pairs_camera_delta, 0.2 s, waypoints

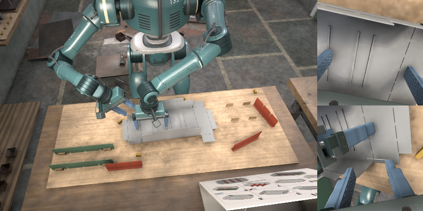R -122 19 912, 60 42 68, -79 45 41, 46. L -30 81 925, 4 61 80, -99 11 -4, 110. Base. Camera 833, -2 -61 -80

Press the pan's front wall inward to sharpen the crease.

R: position x=+21 y=-34 z=-17 rotation rx=+0.3 ry=-0.1 rz=+0.8 grip=+4 | L: position x=+22 y=-6 z=-13 rotation rx=-0.2 ry=-1.7 rz=+0.9 grip=+1 | base forward=+0 left=+0 turn_left=+0.0
